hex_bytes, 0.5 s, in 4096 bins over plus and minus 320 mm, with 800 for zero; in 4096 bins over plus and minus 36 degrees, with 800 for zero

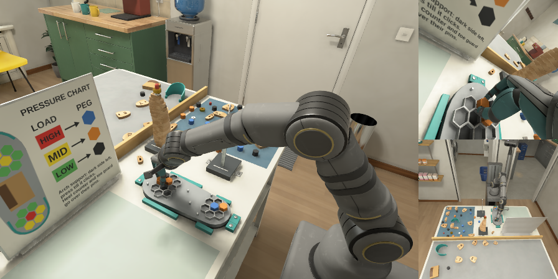R -111 553 562, 1 100 0, -51 0 86, 9, tips 13 24 104, 13 54 105, 5 38 52. Base. Camera 596, 4 58 82, 100 -7 0

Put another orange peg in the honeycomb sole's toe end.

800800800800800800D887FB7AE8137F484A811800800800800800800
